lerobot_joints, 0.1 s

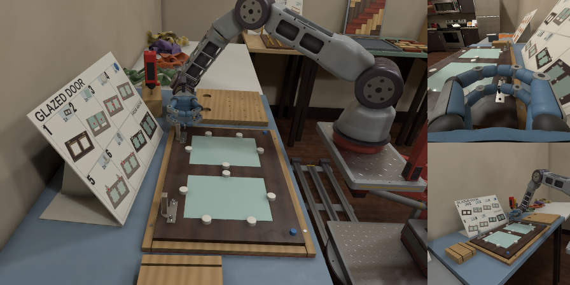R joints 22 62 83 63 100 -59, 864 7 894, -11 99 -10, 99 11 0, 0, tips 18 -8 130, 18 5 130, -18 10 131, -18 -10 130. Torso joints 367. Base. Camera 800 875 1356, -3 -85 -53, -100 0 5
{"j1.pos": 22.1, "j2.pos": 62.5, "j3.pos": 83.0, "j4.pos": 63.0, "j5.pos": 100.4, "j6.pos": -59.2, "grip.pos": 0, "thumb_x.pos": 18.2, "thumb_y.pos": -7.9, "thumb_z.pos": 130.0, "index_x.pos": 18.4, "index_y.pos": 5.0, "index_z.pos": 130.4, "middle_x.pos": -18.4, "middle_y.pos": 9.5, "middle_z.pos": 131.0, "ring_x.pos": -18.4, "ring_y.pos": -9.8, "ring_z.pos": 130.5, "t1.pos": 367.0, "forward.pos": 0.0, "left.pos": 0.0, "turn_left.pos": 0.0}

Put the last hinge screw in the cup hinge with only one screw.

{"j1.pos": 22.2, "j2.pos": 63.0, "j3.pos": 82.4, "j4.pos": 63.0, "j5.pos": 100.5, "j6.pos": -59.1, "grip.pos": 0, "thumb_x.pos": 18.2, "thumb_y.pos": -6.3, "thumb_z.pos": 129.1, "index_x.pos": 18.4, "index_y.pos": 2.3, "index_z.pos": 128.4, "middle_x.pos": -18.4, "middle_y.pos": 5.4, "middle_z.pos": 128.6, "ring_x.pos": -18.4, "ring_y.pos": -6.0, "ring_z.pos": 128.6, "t1.pos": 367.0, "forward.pos": 0.0, "left.pos": 0.1, "turn_left.pos": 0.0}
